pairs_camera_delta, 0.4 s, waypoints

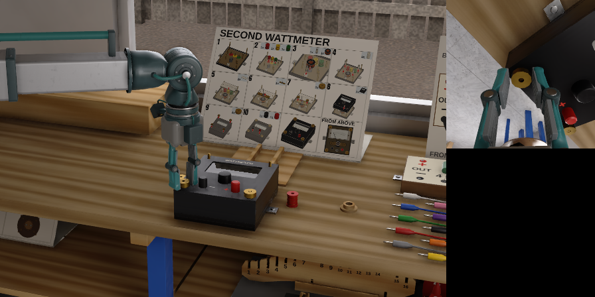R -80 61 1484, -1 93 38, 79 -23 57, 29. Base. Camera 702, 1 -93 -38

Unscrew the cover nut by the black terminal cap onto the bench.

position x=+0 y=+0 z=+0 rotation rx=-0.4 ry=+60.0 rz=+24.4
